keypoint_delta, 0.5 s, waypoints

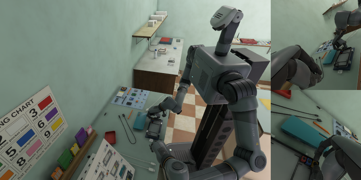R 116 845 748, 2 100 0, -89 2 46, 2, tips 17 33 107, 25 57 108, 6 45 64, -14 42 57. L 101 705 410, -10 90 42, 38 43 -82, 0, tips 16 -41 123, 24 -52 125, 6 -50 124, -13 -52 121. Base. Camera 1687, -2 60 80, 100 3 0

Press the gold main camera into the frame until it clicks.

R499498500499501504507501500t502508498i500494498m500500500r500499500 L497501500503502496499499503t500498499i500502500m500501500r500500500 B500500500
